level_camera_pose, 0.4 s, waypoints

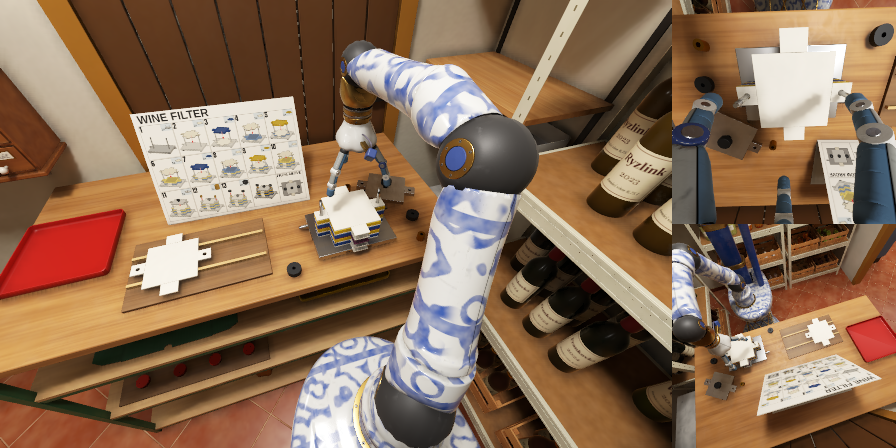R 45 424 546, 0 100 -2, -97 1 25, 142, tips 0 -82 147, 71 41 147, -71 41 147. Base. Camera 593, 0 74 67, 100 0 0
R511606387500600498403501525142t500500500i500500500m500500500 B500500500

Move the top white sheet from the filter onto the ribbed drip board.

R508606382499600497402500521142t500499500m500501500
